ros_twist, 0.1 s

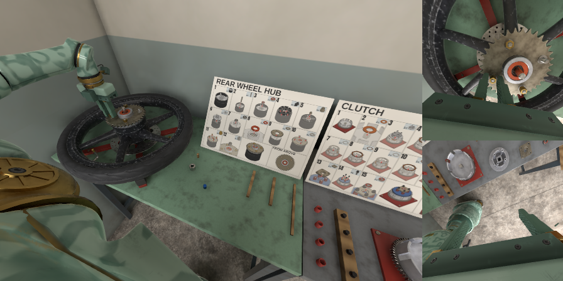R 313 -477 341, 1 0 -100, 1 -100 0, 110. L 346 666 167, 0 0 -100, 34 -94 0, 19. Base. Head 35 45. Camera 151 47 531, 58 41 -71, 57 -82 0

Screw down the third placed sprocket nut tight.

right_twist: {linear: {x: 0.000, y: 0.000, z: 0.000}, angular: {x: 0.00, y: 0.00, z: 0.00}}
right_gripper: {position: 0.110}
left_twist: {linear: {x: -0.004, y: -0.003, z: 0.003}, angular: {x: -0.01, y: -0.04, z: 2.19}}
left_gripper: {position: 0.019}
cmd_vel: {linear: {x: 0.000, y: 0.000}, angular: {z: 0.00}}
head: {pan: 0.00, tilt: 0.00}
